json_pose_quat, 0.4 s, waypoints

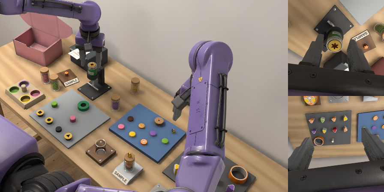R 441 -388 307, 0 0 -100, 0 100 0, 94. L 610 115 147, 0 0 -100, -46 89 0, 47. Base. Camera -163 -599 983, 62 38 -69, 57 -82 7
{"right": {"position": [0.441, -0.388, 0.307], "rotation": [0.001, 0.000, -1.000, 0.000], "gripper": 0.094}, "left": {"position": [0.610, 0.115, 0.147], "rotation": [0.002, 0.236, -0.972, 0.000], "gripper": 0.047}, "base": [0.000, 0.000, 0.000]}

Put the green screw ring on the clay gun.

{"right": {"position": [0.440, -0.389, 0.308], "rotation": [0.000, 0.000, -1.000, 0.000]}, "left": {"position": [0.552, 0.092, 0.134], "rotation": [0.002, 0.394, -0.919, -0.001], "gripper": 0.054}, "base": [0.000, 0.000, 0.001]}
